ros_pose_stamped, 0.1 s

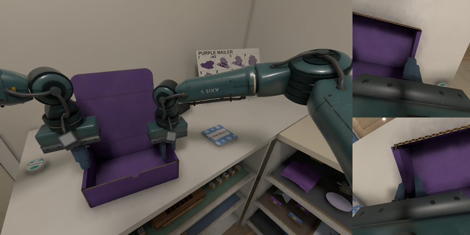R 475 -99 33, 0 2 -100, -11 99 2, 16. L 448 125 87, 1 0 -100, -10 100 -1, 0. Base. Camera 113 -25 395, 82 -23 -52, -27 -96 0
right_pose: {position: {x: 0.4750, y: -0.0990, z: 0.0332}, orientation: {x: 0.056, y: -0.998, z: -0.011, w: 0.000}}
right_gripper: {position: 0.0165}
left_pose: {position: {x: 0.4480, y: 0.1245, z: 0.0873}, orientation: {x: -0.048, y: 0.999, z: -0.003, w: 0.004}}
left_gripper: {position: 0.0000}
base: {forward: 0.0000, left: 0.0000, turn_left: 0.000}

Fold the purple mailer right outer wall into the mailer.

right_pose: {position: {x: 0.4774, y: -0.1031, z: 0.0308}, orientation: {x: 0.057, y: -0.998, z: -0.002, w: 0.002}}
right_gripper: {position: 0.0000}
left_pose: {position: {x: 0.4485, y: 0.1265, z: 0.0679}, orientation: {x: -0.049, y: 0.999, z: 0.001, w: -0.001}}
base: {forward: 0.0000, left: -0.0002, turn_left: 0.000}
